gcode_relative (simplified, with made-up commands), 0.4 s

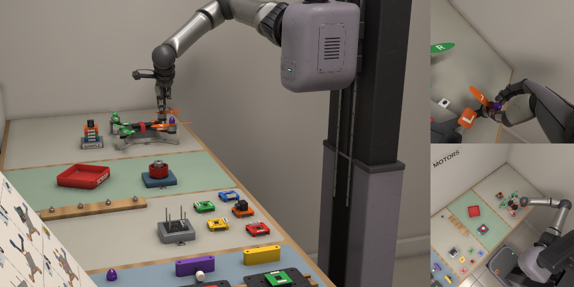R 369 -412 76, 0 0 -100, -21 -98 0, 19, tips 15 23 105, 20 53 104, 5 56 106, -8 36 47. Base. Camera 722 1318 523, -28 -91 -31, -96 29 -1

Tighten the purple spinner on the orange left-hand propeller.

G91 G1 X0.0 Y1.3 Z-0.5 A0.3 B0.0 C37.9 S16.6
M100 (index) 0.3 -1.7 0.3
